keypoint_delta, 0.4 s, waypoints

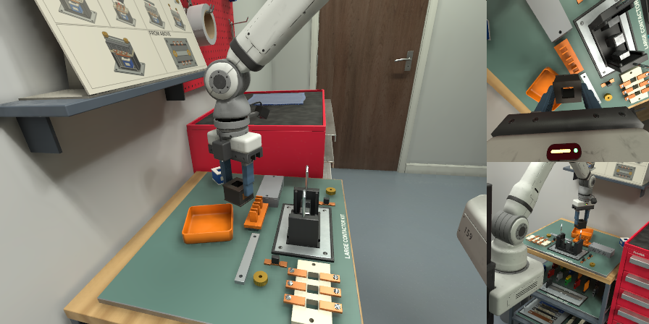R -31 274 497, 1 100 0, 75 0 -66, 49. Base. Camera 1199, -3 40 92, 100 7 0

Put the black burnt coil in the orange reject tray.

R431537509515499503482499495
